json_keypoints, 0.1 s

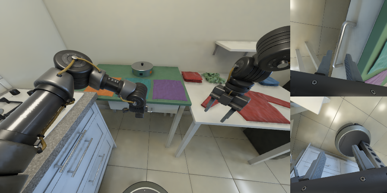R 404 -322 971, -10 14 -98, -82 -57 0, 61. L 573 13 806, 56 -6 -83, 82 -8 56, 30. Base. Head -1 41. Camera 135 -2 1319, 75 -2 -66, -2 -100 0
{"right": {"points": [415.6, -339.8, 1089.4, 437.1, -299.3, 971.3, 370.3, -345.5, 971.2]}, "left": {"points": [506.0, 20.1, 904.8, 593.7, 10.5, 819.7, 552.9, 14.6, 791.7]}, "base": [0.0, 0.0, 0.000], "head": [-0.021, 0.721]}

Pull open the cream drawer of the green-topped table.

{"right": {"points": [415.0, -339.7, 1089.3, 436.5, -299.3, 971.2, 369.7, -345.5, 971.1]}, "left": {"points": [505.2, 19.9, 900.9, 593.6, 10.3, 816.6, 553.0, 14.4, 788.2]}, "base": [0.1, 0.0, 0.000]}
